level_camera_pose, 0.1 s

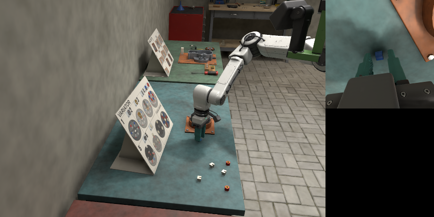R 184 774 1214, 0 100 0, 55 0 83, 31. Base. Camera 799, 0 46 89, 100 -1 0
R546693553500600500555500583031 B500500500

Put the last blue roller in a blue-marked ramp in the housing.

R546693553500600500555500583027
